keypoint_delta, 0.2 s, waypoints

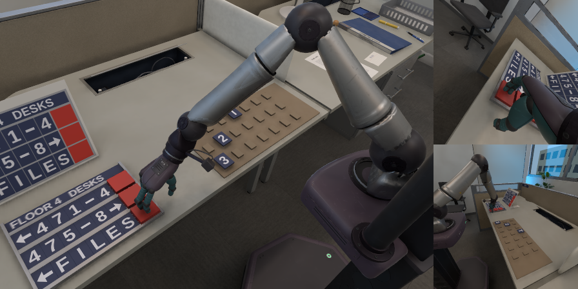R -85 759 499, -3 100 -2, -74 -4 -68, 67, tips 15 5 124, 24 87 125, 7 87 124, -10 41 66, -22 39 60. Base. Camera 794, 7 72 69, 99 -10 0

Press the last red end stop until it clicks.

R543427485518496519495503497t500493500i500509500m500510501r500500500l500500500 B500500500
